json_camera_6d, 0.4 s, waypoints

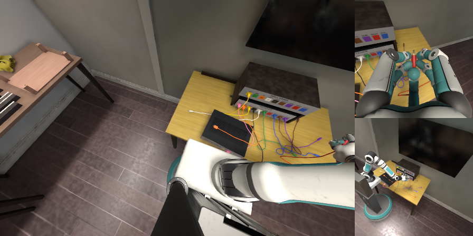R 784 119 552, 66 -31 69, 20 95 23, 20, tips 0 -22 147, 22 -7 146, 10 6 145, 12 -17 93, -9 -5 143. Base. Camera 1637, 0 -42 -91
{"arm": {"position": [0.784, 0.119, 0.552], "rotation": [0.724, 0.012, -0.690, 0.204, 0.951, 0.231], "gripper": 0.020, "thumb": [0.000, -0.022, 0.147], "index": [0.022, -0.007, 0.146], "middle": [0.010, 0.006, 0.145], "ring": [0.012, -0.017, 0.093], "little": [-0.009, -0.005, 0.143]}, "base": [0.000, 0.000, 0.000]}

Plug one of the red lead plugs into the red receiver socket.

{"arm": {"position": [0.735, 0.092, 0.693], "rotation": [0.847, -0.101, -0.522, 0.251, 0.941, 0.225], "gripper": 0.006, "thumb": [0.000, -0.022, 0.147], "index": [0.022, -0.007, 0.147], "middle": [-0.003, -0.004, 0.135], "ring": [0.012, -0.017, 0.094], "little": [0.004, 0.002, 0.134]}, "base": [0.000, 0.000, 0.000]}
